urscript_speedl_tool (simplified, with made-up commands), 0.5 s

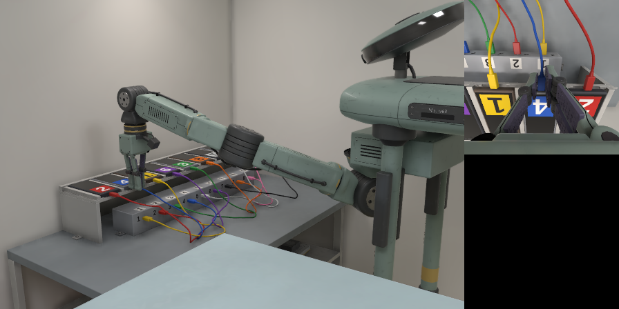R -279 423 1421, -1 100 0, -59 0 -80, 12. Base. Camera 570, 0 23 97, 100 2 0

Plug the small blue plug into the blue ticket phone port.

speedl(in_tool([0.007, 0.000, 0.001, 0.01, 0.00, 0.00]), a=5)
rq_move(255)
set_base([0.001, 0.000, -0.001])
